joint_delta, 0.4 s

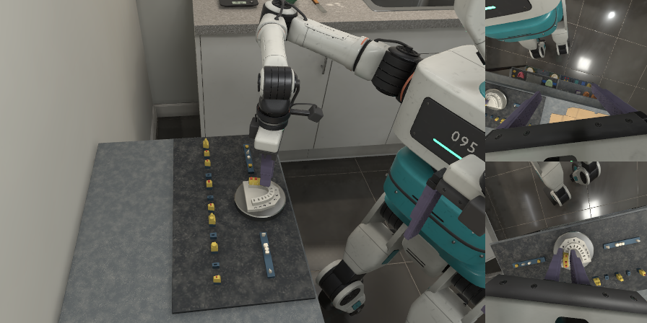R joints 106 65 -97 124 -81 92 -76, 368 -266 934, 0 0 -100, 70 71 0, 19. L joints 121 39 -82 116 124 -103 82, 322 137 1094, 0 0 -100, 0 100 0, 128. Torso joints 318. Camera 746 226 1584, -38 -61 -70, -86 51 3

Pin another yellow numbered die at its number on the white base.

R535584483422498539579504 L501500501499501499500500 T499
